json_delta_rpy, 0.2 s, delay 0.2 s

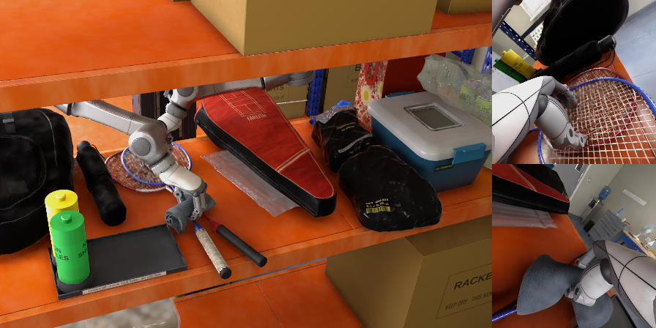R 729 -226 40, 7 7 -100, 75 66 10, 11, tips 15 28 135, 27 55 136, 5 56 138, -11 54 131. L 434 -227 32, 0 0 -100, -31 95 -1, 63, tips 12 -10 134, 25 -90 135, 6 -90 136, -11 -91 132. Base. Camera 1938 -734 1064, -73 40 -55, 45 89 5

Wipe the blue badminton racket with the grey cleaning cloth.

{"right": {"position": {"x": -27.6, "y": 1.4, "z": -0.8}, "rotation": {"roll": -0.8, "pitch": 0.9, "yaw": 4.0}, "grip": 0.00, "thumb": {"thumb_x": 1.0, "thumb_y": 2.1, "thumb_z": -2.0}, "index": {"index_x": 0.1, "index_y": -1.0, "index_z": -1.0}}, "left": {"grip": 0.60, "middle": {"middle_x": 0.4, "middle_y": 1.8, "middle_z": -0.7}}}
